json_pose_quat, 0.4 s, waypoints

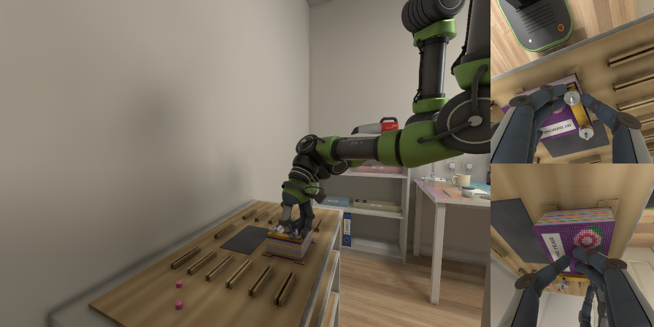R 449 45 87, 18 39 -90, -98 4 -19, 4, tips 0 -11 145, 12 10 147, -12 10 146. L 411 134 89, -1 0 -100, 43 90 0, 20, tips 0 20 143, 12 -17 146, -12 -16 146. Base. Camera 242 731 357, 48 -87 -11, -88 -48 -3
{"right": {"position": [0.449, 0.045, 0.087], "rotation": [0.209, -0.690, 0.689, 0.074], "gripper": 0.004, "thumb": [0.000, -0.011, 0.145], "index": [0.012, 0.010, 0.147], "middle": [-0.012, 0.010, 0.146]}, "left": {"position": [0.411, 0.134, 0.089], "rotation": [0.003, -0.221, -0.975, 0.001], "gripper": 0.020, "thumb": [0.000, 0.020, 0.143], "index": [0.012, -0.017, 0.146], "middle": [-0.012, -0.016, 0.146]}, "base": [0.000, 0.000, 0.000]}

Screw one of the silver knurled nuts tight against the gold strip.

{"right": {"position": [0.448, 0.043, 0.079], "rotation": [0.205, -0.690, 0.690, 0.075], "gripper": 0.012, "thumb": [0.000, -0.011, 0.146], "index": [0.012, 0.027, 0.152], "middle": [-0.012, 0.010, 0.147]}, "left": {"position": [0.431, 0.133, 0.125], "rotation": [0.003, -0.131, -0.991, 0.001], "gripper": 0.021, "thumb": [0.000, 0.020, 0.144], "index": [0.012, -0.021, 0.147], "middle": [-0.012, -0.019, 0.146]}}
